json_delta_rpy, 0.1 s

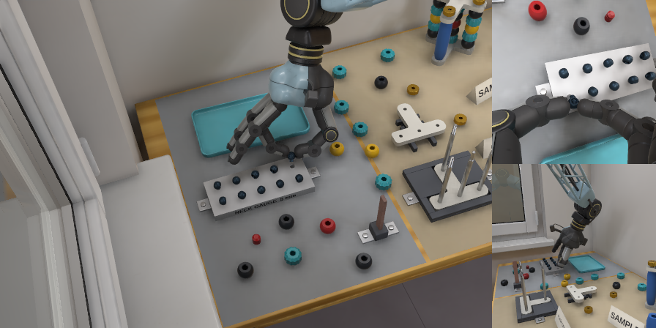R 660 306 822, -43 26 -87, 19 96 19, 8, tips 0 -17 158, 30 106 171, 0 14 160, -30 106 171. Base. Camera -47 462 1715, 62 -6 -78, -19 -98 -8

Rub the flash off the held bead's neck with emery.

{"arm": {"grip": 0.00}}
